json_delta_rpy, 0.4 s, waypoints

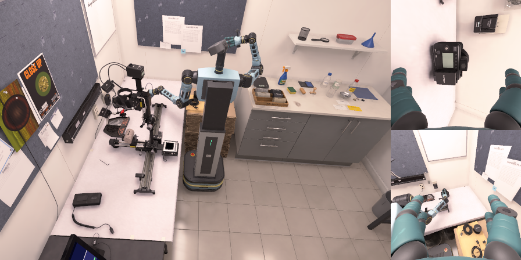R 339 -62 704, 24 91 -34, 96 -28 -7, 112, tips 19 -66 131, 19 66 131, -19 66 131, -19 -66 131. L 326 674 126, 2 92 -39, 1 39 92, 112, tips 19 88 118, 19 -88 118, -19 -88 118, -19 88 118. Base. Camera -1540 275 1461, 73 -7 -68, -1 -100 8

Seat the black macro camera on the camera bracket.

{"right": {"position": {"x": 0.1, "y": 0.1, "z": -0.2}}, "left": {"position": {"x": 0.8, "y": 16.6, "z": -15.3}, "rotation": {"roll": -0.3, "pitch": -0.4, "yaw": 0.0}, "thumb": {"thumb_x": 0.0, "thumb_y": -8.3, "thumb_z": 5.9}, "index": {"index_x": 0.0, "index_y": 9.5, "index_z": 6.3}, "middle": {"middle_x": 0.0, "middle_y": 9.4, "middle_z": 6.3}, "ring": {"ring_x": 0.0, "ring_y": -9.5, "ring_z": 6.3}}, "base": {"forward": -0.2, "left": 0.0, "turn_left": 0.0}}
